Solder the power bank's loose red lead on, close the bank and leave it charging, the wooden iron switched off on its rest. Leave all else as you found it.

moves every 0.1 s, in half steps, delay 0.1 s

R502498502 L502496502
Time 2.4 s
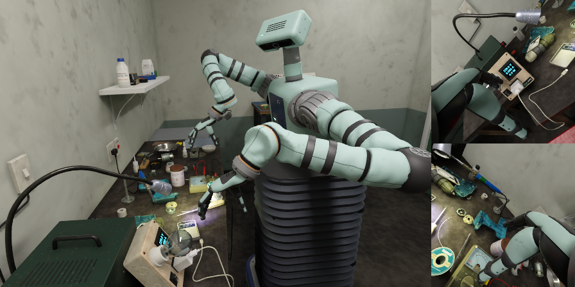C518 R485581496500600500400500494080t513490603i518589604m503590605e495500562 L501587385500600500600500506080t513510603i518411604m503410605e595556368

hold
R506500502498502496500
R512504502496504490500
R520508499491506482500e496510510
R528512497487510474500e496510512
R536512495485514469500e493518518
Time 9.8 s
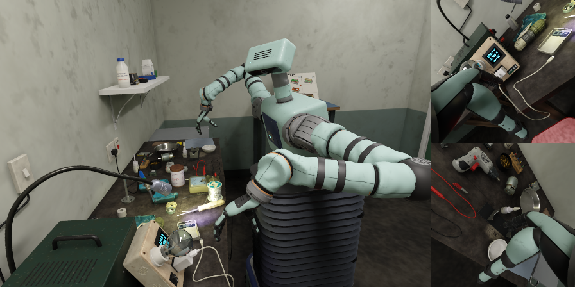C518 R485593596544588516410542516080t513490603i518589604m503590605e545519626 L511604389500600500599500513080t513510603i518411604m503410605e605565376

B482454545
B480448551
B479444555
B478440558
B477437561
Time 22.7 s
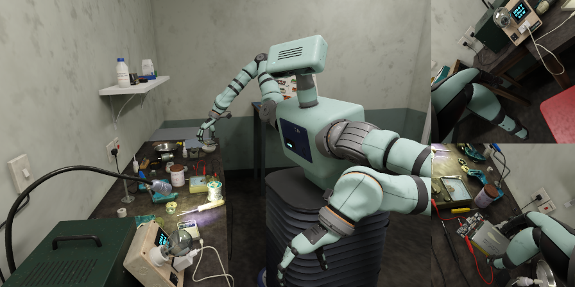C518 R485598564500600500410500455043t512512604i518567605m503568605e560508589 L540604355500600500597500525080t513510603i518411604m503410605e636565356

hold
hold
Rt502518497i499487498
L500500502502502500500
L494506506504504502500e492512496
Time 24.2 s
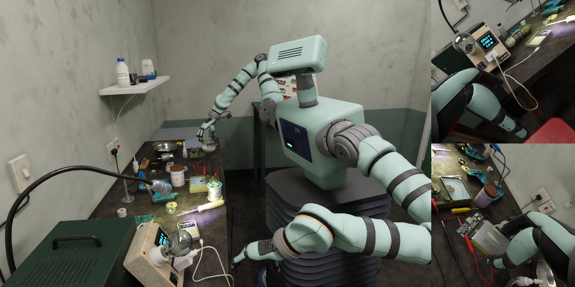C518 R485598564500600500411500455043t513512604i518567605m503568605e560507589 L517620376496596528599508488080t513510603i518411604m503410605e616585352

L420516607513546514500e390536500
L422510613509548516500e384524505
L429506617505548516500e380510509
L436502615501548516500e378494513
L444498610497548516500e381480517
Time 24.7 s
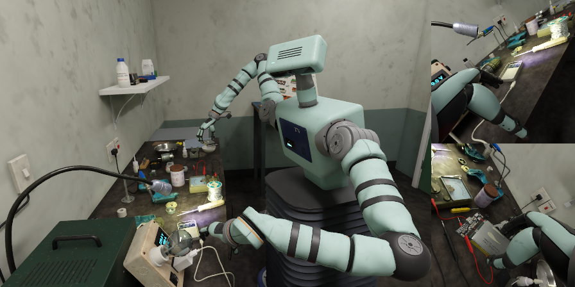C518 R485598564500600501410500455043t513512604i518567605m503568605e560507589 L496625406500593537583521448080t513510603i518411604m503410605e586593352

L452496600491546516500e385468521
L457496588485544517500e391456524
L463496572483540517500e399446528
L466496555479536515500e411438529
L468496539477532515500e423436531
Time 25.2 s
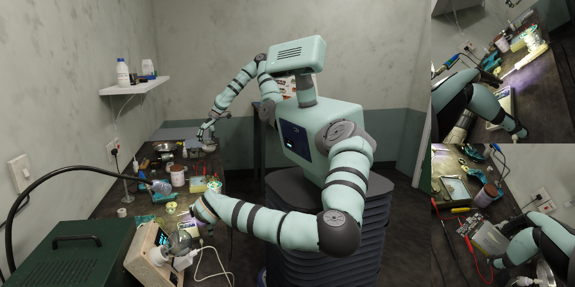C518 R485598564500600500410500455043t513512604i518567605m503568605e560507589 L483625429500597525551521416080t513510603i518411604m503410605e556583357

L469492525477526515500e435436531
L472490513477522515500e447438528
L476490503478518513500e459444526
L478490497480514511500e467450523
L482488495484510511500e475460519
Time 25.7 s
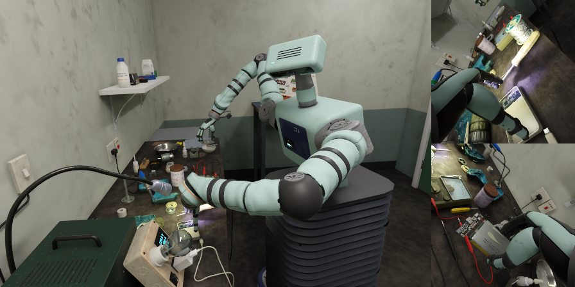C518 R485598564500600500410500455043t513512604i518567605m503568605e560507589 L474624433491600504529506404080t513510603i518411604m503410605e540566365

L486490495488508508500e483472515
L492490494492504504500e488482510
L498494496496502502500e494492506
hold
L502496500
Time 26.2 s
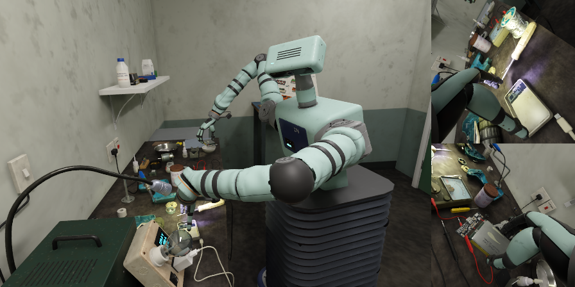C518 R485598564500600500410500455043t513512604i518567605m503568605e560508589 L471623432486599497524500403080t513510603i518411604m503410605e536558368

hold
hold
hold
hold
L504494500
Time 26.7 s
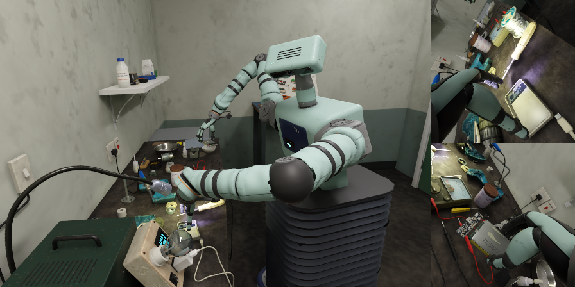C518 R485598564500600500410500455043t513512604i518567605m503568605e560508589 L471623432486599497524500403080t513510603i518411604m503410605e536558368

hold
L504494498
hold
hold
Rt501519497m501495500 L502498500
Lt500503499i500496498m500498499
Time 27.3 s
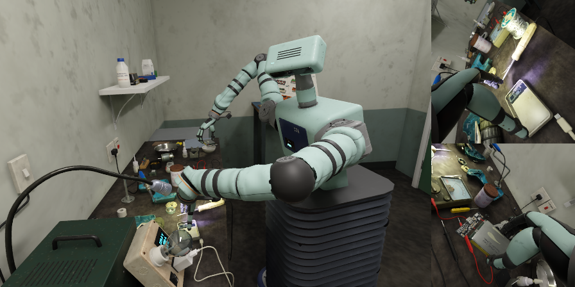C518 R485598564500600500410500455043t513512604i518567605m503568605e560508589 L471622431486599497524500403080t513510603i518411604m503410605e536558367

Lt500510495i500488494m500492496
Lt499516491i500482489m500488493
Lt499517488i500481487m500482488
Li500487489
Lt499507493i500492492m500491492
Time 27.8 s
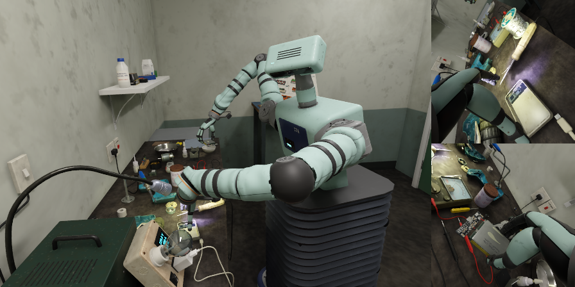C518 R485598564500600500410500455043t512512605i518567605m504568606e560508589 L471623432486599497524500403080t512522598i518400599m503402600e536558368

Lt499503497m500496496
hold
L502500500t501498502i500505504m500504503
L502516500t502496504m500505504
Rt501517497m500495499 L502532500i500506505
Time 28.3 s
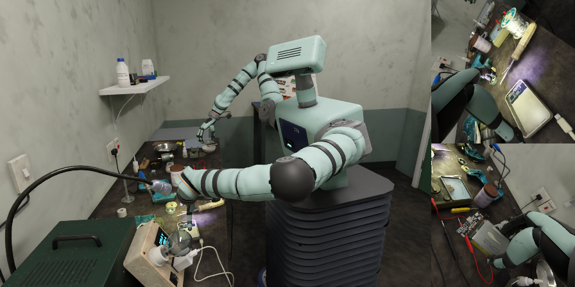C518 R485598564500600500410500455043t512512605i518567605m504568606e560508589 L471623432486599497524500403080t511531590i518391591m503390591e536558368

L502536500t501497503i500506504m500504504
L502530500t500498502m500504504
L504520498t500498502
L504512498t500495503i500504503m500506504
L502510500t500490506i500509506m500510506
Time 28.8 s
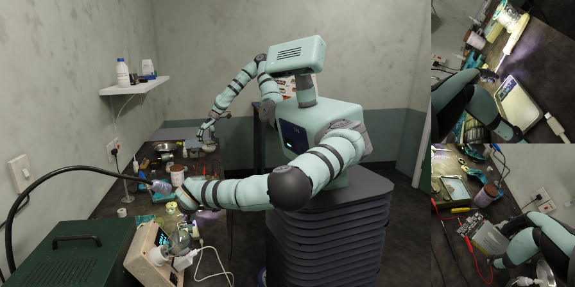C518 R485598564500600500411500455043t512512604i518567605m504568605e560508589 L471631432487599497524500403080t513526595i518399597m503397598e535564369

L502510500t500489506i500512507m500513507
Lt500491505i500513506m500513505
Lt500494503i500507503m500506502
Lt500499501i500499500m500504501
Lt500493503i501500500m500501500
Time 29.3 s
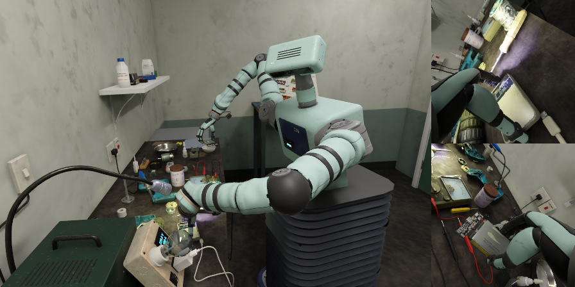C518 R485598564500600500410500455043t512512604i518567605m504568605e560508589 L471634432486599497524500403080t513516601i518411604m503411605e535565369

Lt500487504i500505502m500503501
Lt500482505i500510503m500505501
Lm500506501
Lm500507501
Lt501485504
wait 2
L502492498502496500500
L502488500502490500500
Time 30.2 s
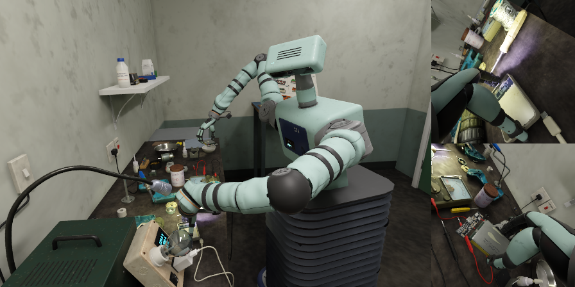C518 R485598564500600500410500455043t512512604i518567605m504568605e560508589 L471633432487599496524500403080t512514602i518410604m503411605e535565369

L506490504500478502500
L510494506500468502500
L512494508500462500500e492454506
L512496510500462500500
L514496509500462500500
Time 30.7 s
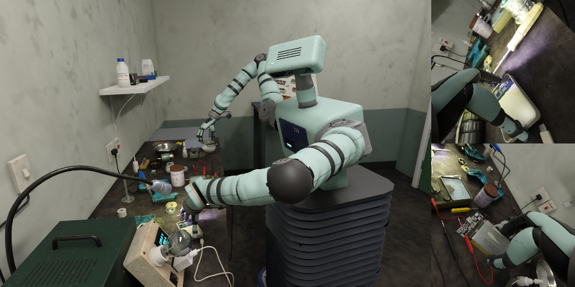C518 R485598564500600500410500455043t512512604i518567605m504568605e560508589 L472632433487599494545500411080t513514602i518410604m503412606e535557369

L514496509500462498500
L512496510500462500500
Rt502517497 L512496510502460500500
L512496508502460500500
L510496508500462502500
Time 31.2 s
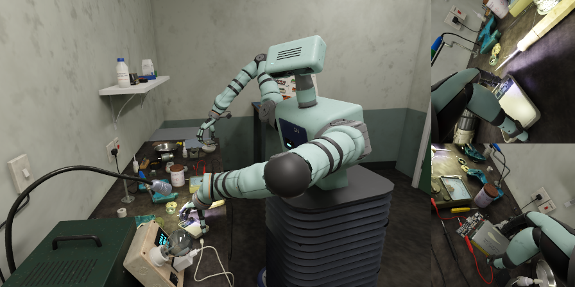C518 R485598564500600500411500455043t512512604i518567605m504568605e560508589 L475632435491599490574500433080t513514602i518410604m503412606e534557369

L508498508500462502500
L508498506500460500500
L506498504500460500500
L508498504500462500500
L508498504500462500500
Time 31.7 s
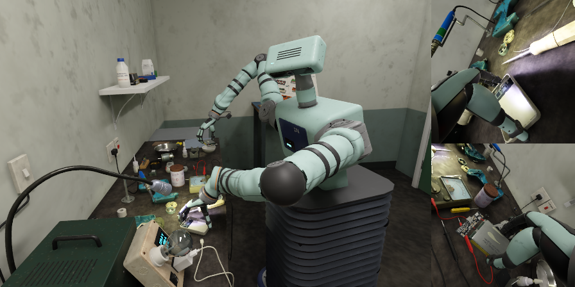C518 R485598564500600500410500455043t513512605i518567605m504568605e560508589 L477632437495599487593500464080t513514602i518410604m503412606e533562371

L506498504500462500500
L506498506500462500500i499510502
L506498504500462500500
L506498504500462500500e479498533
L508496504500462500500
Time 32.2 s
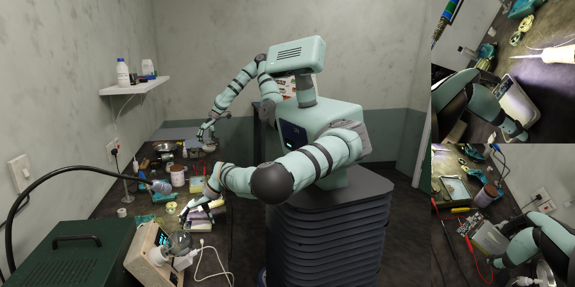C518 R485598564500600500410500455043t513512605i518567605m504568605e560508589 L479632438500599487600500500080t513514602i517411604m503412606e528565377

L506496504498462500500
L504498502498462500500
L504498502500462500500
L504496500500462500500
L504496500500462500500t499485504i500508503
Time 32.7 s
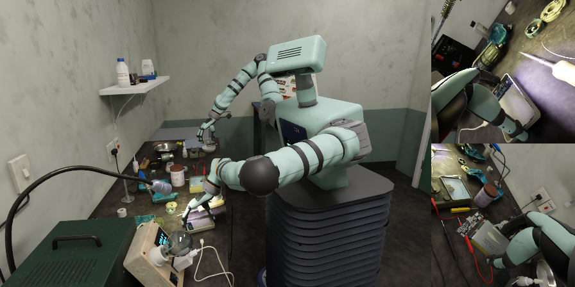C518 R485598564500600500410500455043t513512605i518567605m504568605e560507589 L480632439505599488593500536080t513514602i517411604m503412606e523564386

L504498502500462500500
L504496502500462500500
L504496502500462500500
L504498502500462500500
L504498500500462500500
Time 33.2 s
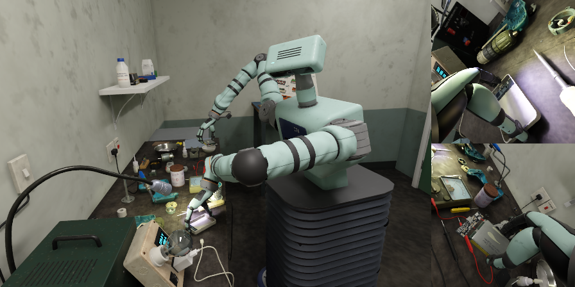C518 R485598564500600500410500455043t513512605i518567605m504568605e560507589 L480632440509599490574500567080t512514602i518410604m503412606e519561395

L504496500500462500500
L506498500500462498500e484442561
L504500500500462500500t501486503i499510502e487408581
L500496498500462500500e495418584
L500494498500462500500e501444576
